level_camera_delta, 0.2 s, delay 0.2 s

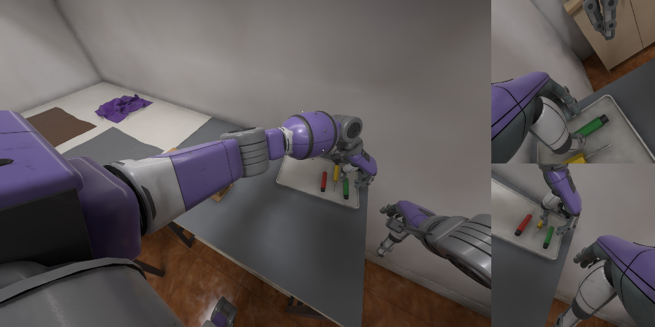R 344 412 143, 0 100 0, 57 0 82, 96, tips 15 -12 123, 21 106 124, 4 106 125, -13 107 122. L 362 464 327, 4 100 6, -94 1 35, 29, tips 15 -25 124, 25 -69 126, 6 -69 126, -10 -40 66. Base. Head 34 49. Camera 1327, 0 75 66, 100 0 0

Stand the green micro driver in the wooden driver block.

R500500500 L504521499499500502498t500499501i500501500m500501500r500500500 B500500500 E500500
